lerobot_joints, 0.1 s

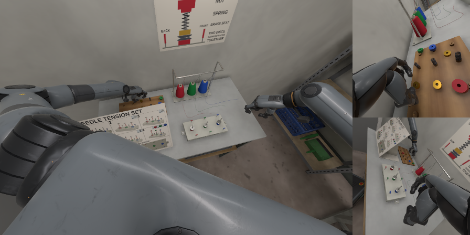R joints 35 68 -41 104 102 -62 -52, 531 -229 222, -1 0 -100, 15 99 -1, 19, tips 17 22 107, 26 71 109, 6 44 75, -13 40 66. L joints 14 75 -50 87 93 -18 -26, 497 457 44, 0 0 -100, -91 41 0, 15, tips 17 -24 108, 26 -68 109, 6 -44 75, -13 -40 66. Torso joints 856. Base. Head 22 62. Camera 110 24 741, 44 17 -88, 37 -93 0
{"right_j1.pos": 34.7, "right_j2.pos": 68.5, "right_j3.pos": -41.5, "right_j4.pos": 103.7, "right_j5.pos": 102.1, "right_j6.pos": -62.1, "right_j7.pos": -52.3, "right_grip.pos": 20, "right_thumb_x.pos": 17.2, "right_thumb_y.pos": 21.7, "right_thumb_z.pos": 107.3, "right_index_x.pos": 26.2, "right_index_y.pos": 70.9, "right_index_z.pos": 109.1, "right_middle_x.pos": 5.6, "right_middle_y.pos": 43.9, "right_middle_z.pos": 74.5, "right_ring_x.pos": -13.1, "right_ring_y.pos": 40.3, "right_ring_z.pos": 66.3, "left_j1.pos": 13.6, "left_j2.pos": 74.7, "left_j3.pos": -49.5, "left_j4.pos": 86.8, "left_j5.pos": 93.4, "left_j6.pos": -18.4, "left_j7.pos": -26.1, "left_grip.pos": 16, "left_thumb_x.pos": 17.2, "left_thumb_y.pos": -24.4, "left_thumb_z.pos": 107.6, "left_index_x.pos": 25.9, "left_index_y.pos": -68.5, "left_index_z.pos": 108.6, "left_middle_x.pos": 5.6, "left_middle_y.pos": -43.9, "left_middle_z.pos": 74.7, "left_ring_x.pos": -13.1, "left_ring_y.pos": -40.1, "left_ring_z.pos": 66.4, "t1.pos": 855.9, "forward.pos": 0.0, "left.pos": 0.0, "turn_left.pos": 0.0, "pan.pos": 21.7, "tilt.pos": 62.0}

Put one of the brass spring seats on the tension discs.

{"right_j1.pos": 34.7, "right_j2.pos": 68.5, "right_j3.pos": -41.5, "right_j4.pos": 103.7, "right_j5.pos": 102.1, "right_j6.pos": -62.1, "right_j7.pos": -52.3, "right_grip.pos": 20, "right_thumb_x.pos": 17.2, "right_thumb_y.pos": 21.1, "right_thumb_z.pos": 107.4, "right_index_x.pos": 26.5, "right_index_y.pos": 70.9, "right_index_z.pos": 109.0, "right_middle_x.pos": 5.6, "right_middle_y.pos": 43.9, "right_middle_z.pos": 74.4, "right_ring_x.pos": -13.2, "right_ring_y.pos": 40.5, "right_ring_z.pos": 66.2, "left_j1.pos": 13.7, "left_j2.pos": 72.0, "left_j3.pos": -49.5, "left_j4.pos": 83.8, "left_j5.pos": 94.1, "left_j6.pos": -18.5, "left_j7.pos": -28.6, "left_grip.pos": 16, "left_thumb_x.pos": 17.2, "left_thumb_y.pos": -24.8, "left_thumb_z.pos": 107.5, "left_index_x.pos": 26.1, "left_index_y.pos": -67.8, "left_index_z.pos": 108.6, "left_middle_x.pos": 5.6, "left_middle_y.pos": -44.2, "left_middle_z.pos": 74.5, "left_ring_x.pos": -13.1, "left_ring_y.pos": -40.1, "left_ring_z.pos": 66.5, "t1.pos": 855.9, "forward.pos": 0.0, "left.pos": 0.0, "turn_left.pos": 0.0, "pan.pos": 21.7, "tilt.pos": 62.0}
